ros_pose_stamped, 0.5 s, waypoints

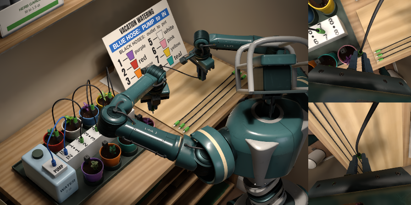R 530 -156 117, 2 -12 -99, 100 6 1, 14. L 469 140 144, 21 -8 -97, -36 -93 0, 14. Base. Camera -671 911 1488, 60 -41 -69, -56 -83 1
right_pose: {position: {x: 0.5299, y: -0.1555, z: 0.1173}, orientation: {x: 0.686, y: 0.726, z: -0.036, w: 0.046}}
right_gripper: {position: 0.0135}
left_pose: {position: {x: 0.4689, y: 0.1397, z: 0.1439}, orientation: {x: 0.977, y: -0.180, z: 0.111, w: 0.022}}
left_gripper: {position: 0.0135}
base: {forward: 0.0000, left: 0.0000, turn_left: 0.000}

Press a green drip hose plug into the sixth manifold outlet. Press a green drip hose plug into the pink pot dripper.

right_pose: {position: {x: 0.5113, y: -0.0636, z: 0.1376}, orientation: {x: 0.723, y: 0.687, z: 0.055, w: -0.042}}
right_gripper: {position: 0.0000}
left_pose: {position: {x: 0.4973, y: 0.2232, z: 0.1678}, orientation: {x: 0.949, y: 0.017, z: 0.315, w: -0.002}}
left_gripper: {position: 0.0000}
base: {forward: 0.0000, left: 0.0001, turn_left: 0.000}
